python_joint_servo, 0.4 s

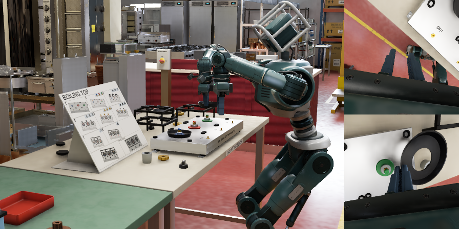R joints 114 31 -105 111 -70 100 98, 377 -153 961, -10 -31 -95, -37 -87 32, 3. L joints 112 74 -91 110 -77 107 38, 385 362 1013, 0 0 -100, 0 -100 0, 27. Torso joints 314. Base. Camera 687 2290 1362, -6 -98 -18, -100 6 0
right.servo_j([1.995, 0.540, -1.831, 1.930, -1.227, 1.747, 1.710])
right.gripper.move(0.003)
left.servo_j([1.954, 1.289, -1.580, 1.917, -1.344, 1.871, 0.661])
left.gripper.move(0.027)
torso.move(0.314)
base.move(0.000, 0.000, 0.000)

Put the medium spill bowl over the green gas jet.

right.servo_j([1.909, 0.232, -1.831, 1.751, -1.267, 1.717, 1.620])
right.gripper.move(0.000)
left.servo_j([1.953, 1.290, -1.581, 1.918, -1.344, 1.869, 0.662])
